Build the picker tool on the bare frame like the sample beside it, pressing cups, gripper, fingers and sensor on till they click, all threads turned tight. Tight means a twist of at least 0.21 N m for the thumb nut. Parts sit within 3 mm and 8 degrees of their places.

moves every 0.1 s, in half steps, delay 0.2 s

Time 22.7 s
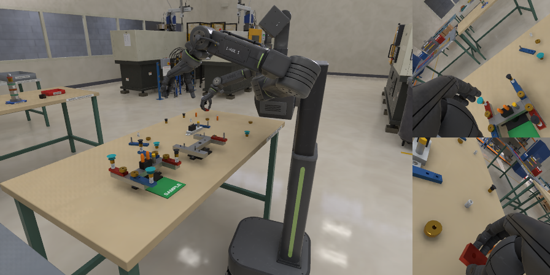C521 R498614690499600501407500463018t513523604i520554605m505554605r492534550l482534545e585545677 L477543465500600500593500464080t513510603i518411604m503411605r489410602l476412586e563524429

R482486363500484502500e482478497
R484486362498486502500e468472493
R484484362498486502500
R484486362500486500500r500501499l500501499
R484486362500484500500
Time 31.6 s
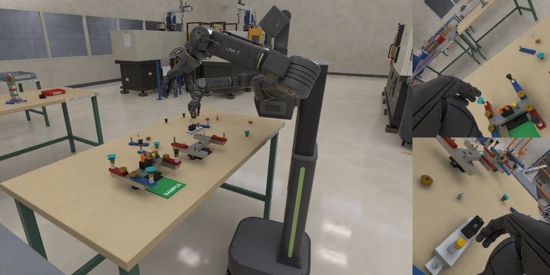C521 R483611635500600500460500408048t512509605i520569605m506569605r492534555l482532550e563561668 L477543465500600500593500464080t513510603i518411604m503411605r489410602l476412586e563524429

R502520510e498502498
hold
hold
hold
hold
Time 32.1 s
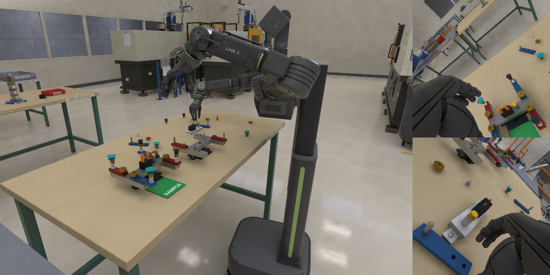C521 R484617643500600499461499408048t512509605i520569605m506569605r492534555l482532550e564563668 L477543465500600500593500464080t513510603i518411604m503411605r489410602l476412586e563524429

hold
hold
R502498498
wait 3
R502516500t500503500i500497500m499498500
R502532502t500505500i500495500m499495500
R502546502t500505500i500495500
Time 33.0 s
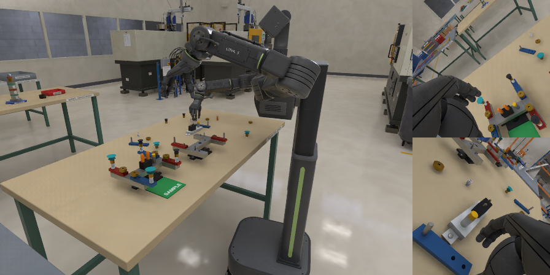C521 R484617643500600500461500408048t512509605i520569605m506569605r492534555l482532550e564563668 L477543465500600500593500464080t513510603i518411604m503411605r489410602l476412586e563524429

R502546502t500505500i500495500m500495500
R502540500t500504500i500496500m500496500
R502528500t500504500i500496500m500496500
R502518500t500504500i500496500m500496500
Rt500504500i500496500m500496500
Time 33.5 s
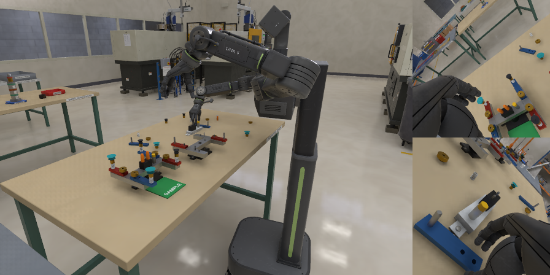C521 R484624643500600499461499408036t512515605i520563605m505563605r492534555l482532550e563566666 L477543465500600500593500464080t513510603i518411604m503411605r489410602l476412586e563524429

Rt500505500i500496500m500496500
Rt500505500i500496500m500496500
Rt500505500i500496500m500496500
Rt500503500i500496500m500496500
Rt500502499i499500500m501500500
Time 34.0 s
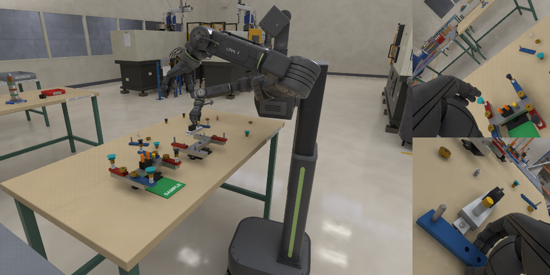C521 R484627643500600500461500408024t512520605i520557605m505557605r492534555l482532550e563568665 L477543465500600500593500464080t513510603i518411604m503411605r489410602l476412586e563524429

Rt501511497i499496499m500497499r500500499
Rt502520494i498492498m500493497r500500497l500500498
Rt503525491i498489496m499489495l501500498
R504482500t502523492
R504452500i499487496m499488495r500500498l501501498
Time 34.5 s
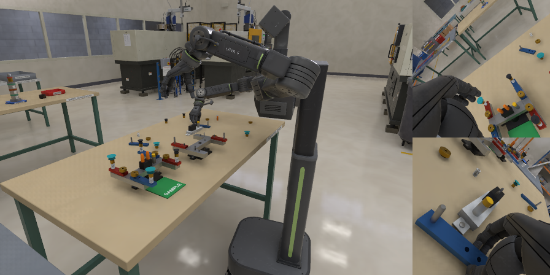C521 R484627643500600500461500408020t513523604i520555605m505555605r492534555l482532549e563568665 L477543465500600500593500464080t513510603i518411604m503411605r489410602l476412586e563524429

R504418490t502523492r500500498
R503396474m500489496r500500498l500500498
R504400444e502454514
R505420412500502498500i498489496r500500498l500500498e494466506
R506448386500504498500e486478498
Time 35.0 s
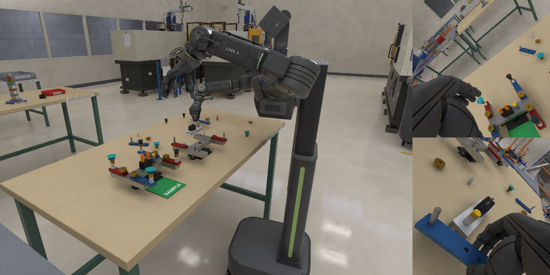C521 R484617642499600500461500408018t512523604i520554605m505555605r492534551l483533546e564563668 L477543465500600500593500464080t513510603i518411604m503411605r489410602l476412586e563524429

R506470370498504498500e476494489
R508482366498504498500r500501498l500501499e469500483
R508488364498504498500e461500477
R508488364498506498500e455498473
R508488364
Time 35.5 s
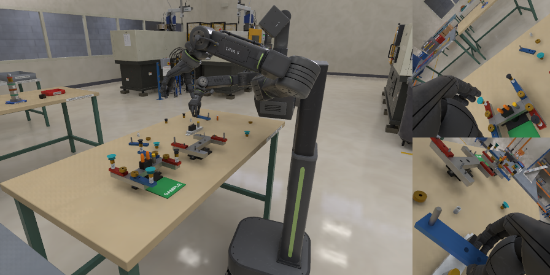C521 R485606619501600500459500409019t512523604i519554605m505555605r492534548l482533544e561559667 L477543465500600500593500464080t513510603i518411604m503411605r489410602l476412586e563524429

R508488364496504500500
R508488364496504500500r499501499l500501499
R508486366498504500500
R508488366498506498500e434496440
R508488366e432494432
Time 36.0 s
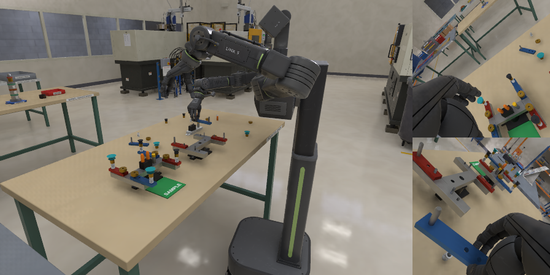C521 R485604593501600499456500410019t512523604i519554605m505555605r492535547l482534543e550559660 L477543465500600500593500464080t513510603i518411604m503411605r489410602l476412586e563524429

R508488364498504498500e434494426
R508488366498504500500e435496418
R508488366498504500500e437496408
R508488366498506500500
R508488366
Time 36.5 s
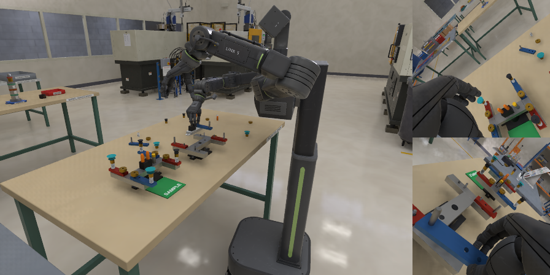C521 R486601562503600499453500412019t512523604i519554605m505555605r491535547l482535542e536558646 L477543465500600500593500464080t513510603i518411604m503411605r489410602l476412586e563524429

R508488364498504500500
R508488366498504500500
R508490366498506500500
R506494366498506500500e474494379
R506508386498504500500e485500394
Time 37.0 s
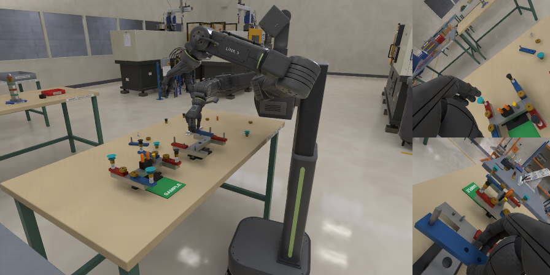C521 R487599533504600498450500413019t512523604i519554605m505555605r491535547l482535542e525557624 L477543465500600500593500464080t513510603i518411604m503411605r489410602l476412586e563524429

R506526422
R503534460
R502524486
hold
R502502502
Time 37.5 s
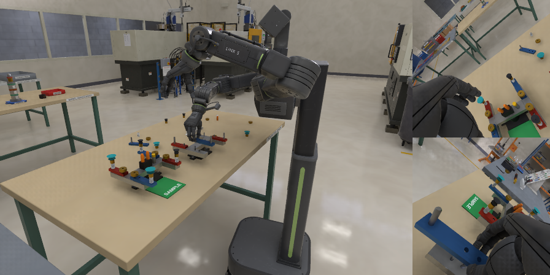C521 R488602512504600497448500415019t512523604i519554605m505555605r491535547l482535542e522558605 L477543464500600500593500464080t513510603i518411604m503411605r489410602l476412586e563524429

hold
hold
R502500502
R502506504498502496500
R500510504
